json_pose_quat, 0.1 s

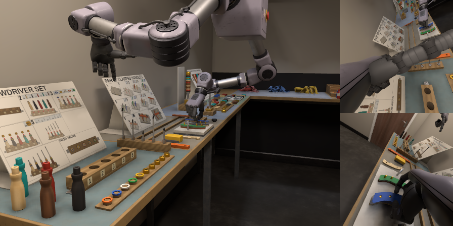R 231 -204 895, -1 -1 -100, 28 96 -1, 9, tips 14 28 109, 22 59 110, 5 44 63, -12 43 57, -28 40 51. L 390 329 1122, -9 15 -99, -49 85 17, 76, tips 122 -1 32, 30 -143 97, 5 -40 64, -11 -38 59, -27 -36 55. Base. Camera -178 1192 1196, 36 -91 -18, -93 -37 0
{"right": {"position": [0.231, -0.204, 0.895], "rotation": [0.007, -0.140, -0.990, 0.004], "gripper": 0.009, "thumb": [0.014, 0.028, 0.109], "index": [0.022, 0.059, 0.110], "middle": [0.005, 0.044, 0.063], "ring": [-0.012, 0.043, 0.057], "little": [-0.028, 0.040, 0.051]}, "left": {"position": [0.390, 0.329, 1.122], "rotation": [0.024, 0.257, -0.963, -0.083], "gripper": 0.076, "thumb": [0.122, -0.001, 0.032], "index": [0.030, -0.143, 0.097], "middle": [0.005, -0.040, 0.064], "ring": [-0.011, -0.038, 0.059], "little": [-0.027, -0.036, 0.055]}, "base": [0.000, 0.000, 0.000]}

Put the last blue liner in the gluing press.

{"right": {"position": [0.231, -0.204, 0.890], "gripper": 0.000, "thumb": [0.016, 0.037, 0.106], "index": [0.021, 0.051, 0.106]}, "left": {"index": [0.031, -0.143, 0.097], "ring": [-0.011, -0.037, 0.059], "little": [-0.027, -0.035, 0.055]}}
